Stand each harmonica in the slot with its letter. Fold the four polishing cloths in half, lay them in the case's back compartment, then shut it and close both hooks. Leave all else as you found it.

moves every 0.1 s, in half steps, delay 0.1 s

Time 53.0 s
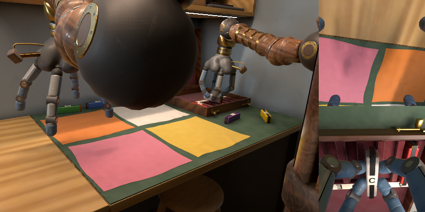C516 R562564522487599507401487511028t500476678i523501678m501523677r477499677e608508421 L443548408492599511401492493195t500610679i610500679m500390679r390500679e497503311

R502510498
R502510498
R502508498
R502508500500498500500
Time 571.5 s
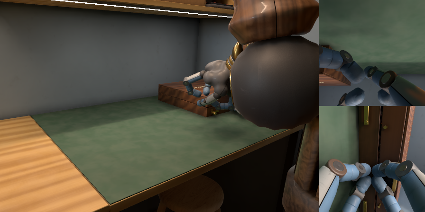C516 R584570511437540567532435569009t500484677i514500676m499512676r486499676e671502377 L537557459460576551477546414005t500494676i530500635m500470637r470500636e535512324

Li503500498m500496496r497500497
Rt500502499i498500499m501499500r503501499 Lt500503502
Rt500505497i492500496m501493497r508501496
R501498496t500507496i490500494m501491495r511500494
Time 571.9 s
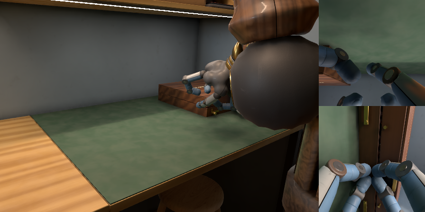C516 R584570511437540567532435569008t500485677i513500676m499512676r487500676e671502377 L537557459460576551477546414015t500500679i534500632m500466633r466500632e535512324

R503498494498502498500i491500495
R505498493t500499501i500501500m501500500r500501500
R509498491498504498500t500497502i503501502m500503502r498501502
R515500492498504498500r498501501
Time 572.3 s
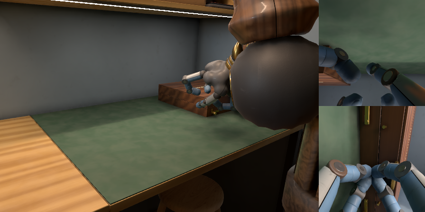C516 R585570510438542567532436570006t500486676i512500676m500511676r488499676e670502376 L537557459460576551477546414015t500500679i534500632m500466632r466500632e535512324

R521498495496506497500t500497502i505500503m500505503r495501503
R526498500494510497500
R529498509495512495500t500499501
R534498515495514495500
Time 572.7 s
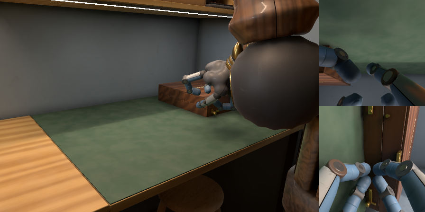C516 R590570510444545569535437569014t500483679i517500679m500516679r484500679e667502371 L537557459460576551477546414015t500500679i534500632m500466632r466500632e535512324

R539498522495516495500m500501500
R540498526493516495500
R540496528493518495500
R540496528493518495500
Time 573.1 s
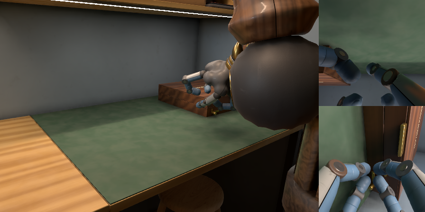C516 R599570515454550573541439568015t500483679i517500679m500517679r483500679e657505367 L537557459460576551477546414015t500500679i534500632m500466632r466500632e535512324

R535496526494516497500
R529498519494512497500
R522498514497510495500
R515498510499508496500
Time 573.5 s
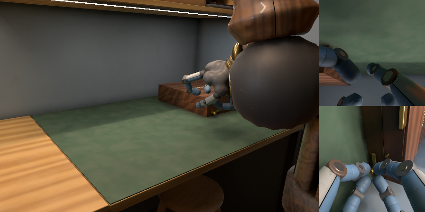C516 R607570521463555575547441566015t500483679i517500679m500517679r483500679e648508367 L537557459460576551477546414015t500500679i534500632m500466632r466500632e535512324

R507496505498504498500
R502496500498502500500
R500498500
hold
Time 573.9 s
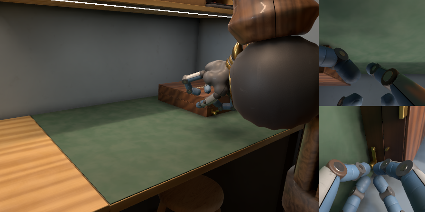C516 R609569522466556575548442565015t500483679i517500679m500517679r483500679e645508368 L537557459460576551477546414015t500500679i534500632m500466632r466500632e535512324

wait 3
R499496496t500499500m500501500r499500500
hold
R498496498500498500500t500497500i503500500m500503500r497500500
R496494497m500503500
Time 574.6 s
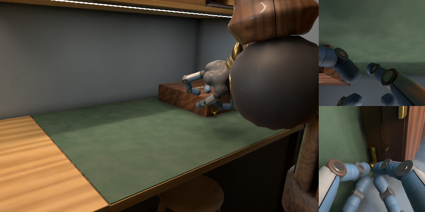C516 R609569522466556575548442565016t500482679i517500679m500518679r482500679e645508368 L537557459460576551477546414015t500500679i534500632m500466632r466500632e535512324

R496492497500498500500t500498500i503500500
R497492495500496500500t500497500i504500500m500504500r496500500
R495492495m500503500r497500500
R497492495500496500500t500495500i505500500m500505500r495500500
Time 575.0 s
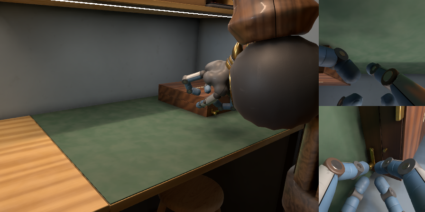C516 R608568522464556574547442567022t500479679i521500679m500521679r479500679e646508368 L537557459460576551477546414015t500500679i534500632m500466632r466500632e535512324

R497492495t500498500i503500500m500503500r497500500
R497492495500496502500t500495500i506500500m500506500r494500500
R495492495500496502500t500498500i503500500m500503500r497500500
R495492495500496500500t500494500i506500500m500506500r494500500
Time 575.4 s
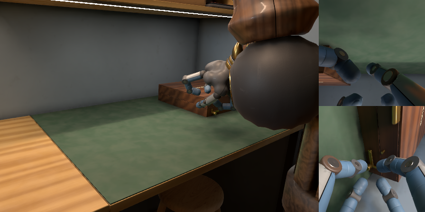C516 R608567521462556573545442568031t500475679i525500679m500525678r475500679e647508368 L537557459460576551477546414015t500500679i534500632m500466632r466500632e535512324

R496492497500496500500t500497500i503500500m500503500r497500500
R496492497500496500500t500494500i506500500m500506500r494500500
R497492495500496500500t500497500i503500500m500503500r497500500
R495492495t500494500i506500500m500506500r494500500
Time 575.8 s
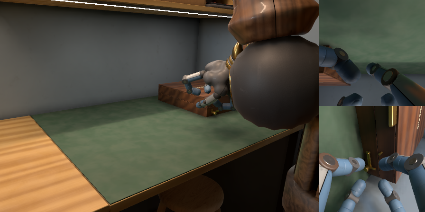C516 R607566521460556572543443569042t500469679i531500678m500531678r470500679e648508369 L537557459460576551477546414015t500500679i534500632m500466632r466500632e535512324

R495492495500496500500t500497500i503500500m500503500r497500500
R497492495t500494500i506500500m500506500r494500500
R497494495500496502500t500498500i503500500m500503500r497500500
R496494497t500494500i506500500m500506500r493500500
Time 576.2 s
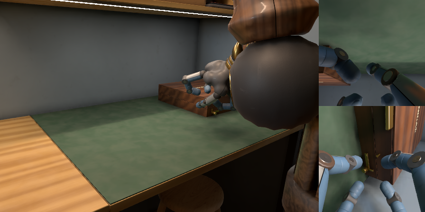C516 R606564520458557571542443571053t500464679i536500678m500536678r464500679e649508369 L537557459460576551477546414015t500500679i534500632m500466632r466500632e535512324

R496494497498496500500t500497500i503500500m500503500r497500500
R494494499t500494500i506500500m500506500r494500500
R494494499500498500500t500498500i503500500m500503500r497500500
R496494499500496500500t500494500i507500500m500506500r494500500
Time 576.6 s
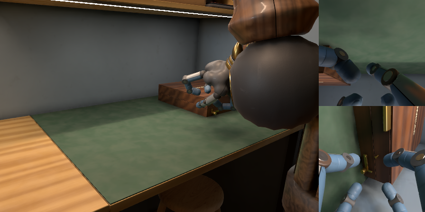C516 R605563520456557569540444572064t500458679i541500678m500541678r459500679e650508370 L537557459460576551477546414015t500500679i534500632m500466632r466500632e535512324

R496494499500496500500t500497500i503500500m500503500r497500500
R496494499500496500500t500494500i506500500m500507500r494500500
R496494499t500498500i503500500m500503500r497500500
R494494499500498502500t500494500i506500500m500506500r494500500
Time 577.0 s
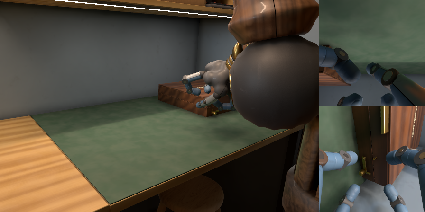C516 R604563521454557568538444574074t500453679i547500678m500547678r453500679e650508371 L537557459460576551477546414015t500500679i534500632m500466632r466500632e535512324

R494494499500496502500t500497500i503500500m500503500r497500500
R496494499500496500500t500494500i506500500m500506500r494500500
R496494499500496500500t500498500i503500500m500503500r497500500
R496494499t500494500i506500500m500506500r493500500
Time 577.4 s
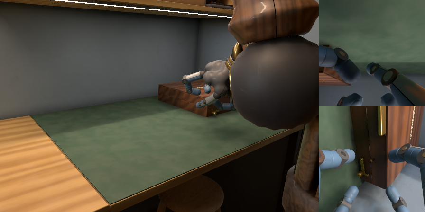C516 R603562521452557566537445575085t500447679i552500679m500552679r448500679e650508372 L537557459460576551477546414015t500500679i534500632m500466632r466500632e535512324

R496494499500498500500t500498500i503500500m500503500r497500500
R496494499500498500500t500494500i506500500m500506500r494500500
R496496499500498500500t500498500i503500500m500503500r498500500
R494496501500498500500t500494500i507500500m500506500r494500500
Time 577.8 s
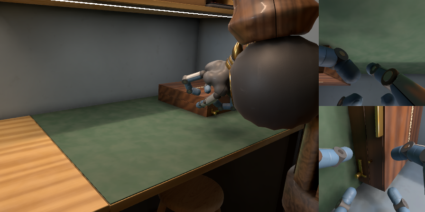C516 R603561521450557565535445575096t500442679i557500679m500557679r443500679e650508373 L537557459460576551477546414015t500500679i534500632m500466632r466500632e535512324

R493498503500496500500t500498500i503500500m500503500r497500500
R493498503t500494500i506500500m500507500r493500500
R494498501t500498500i502500500m500503500r497500500
R494496501500498500500t500493500i506500500m500506500r493500500
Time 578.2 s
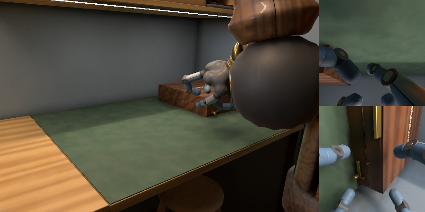C516 R602561522449557564534445576106t500437679i563500679m500563679r437500679e650509374 L537557459460576551477546414015t500500679i534500632m500466632r466500632e535512324

R493496503t500497500i503500500m500502500r498500500
R493496503500498502500t500493500i507500500m500507500r493500500
R493498503t500498500i503500500m500503500r498500500
R495498503500498500500t500494500i507500500m500507500r493500500
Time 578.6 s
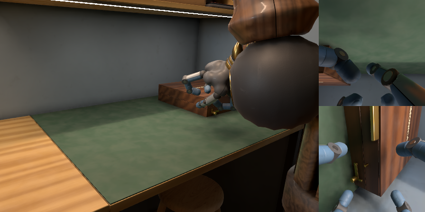C516 R600560523448557563533445577117t500432679i568500679m500568679r432500679e650510376 L537557459460576551477546414015t500500679i534500632m500466632r466500632e535512324

R495496503t500498500i503500500m500503500r497500500
R493496503500498500500t500494500i507500500m500507500r493500500
R491498503t500498500i502500500m500502500r498500500
R491500507500498500500t500495500i505500500m500505500r495500500
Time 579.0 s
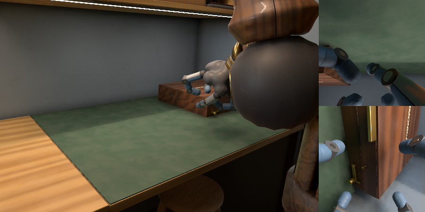C516 R599560524447557562532446577128t500427679i573500679m500574679r427500679e649510377 L537557459460576551477546414015t500500679i534500632m500466632r466500632e535512324

R491502509t500498500i502500500m500502500r497500500
R491504509t500497500i504500500m500504500r496500500
R491506509t500498500
R490504511t500498500
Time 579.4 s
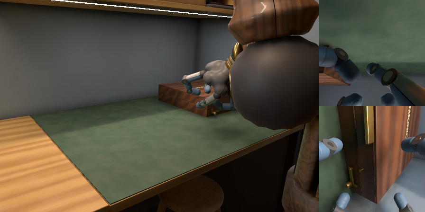C516 R597561526446557562531446578135t500423679i577500679m500577679r422500679e647511380 L537557459460576551477546414015t500500679i534500632m500466632r466500632e535512324

R490504511
R493504507
R495502505
hold
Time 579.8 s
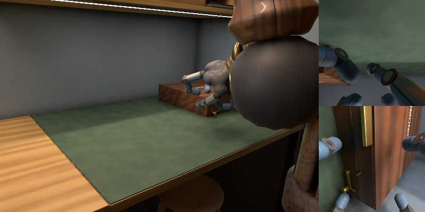C516 R595563529446557562531446578139t500421679i579500679m500579679r421500679e645512383 L537557459460576551477546414015t500500679i534500632m500466632r466500632e535512324

R498498500
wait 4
R498498498
R498500498
R497500495
